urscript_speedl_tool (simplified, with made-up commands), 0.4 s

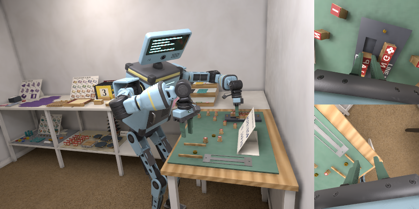R 88 419 900, 0 100 0, -74 1 -67, 36. L 508 576 1462, -2 99 -14, 28 14 95, 19. Base. Camera 633, -3 29 96, 99 11 0

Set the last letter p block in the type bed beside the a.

right: speedl(in_tool([0.000, 0.000, 0.000, 0.00, 0.00, 0.00]), a=5)
right: rq_move(172)
left: speedl(in_tool([-0.007, 0.002, 0.013, -0.21, 0.01, 0.01]), a=5)
left: rq_move(255)
set_base([0.000, 0.000, 0.000])
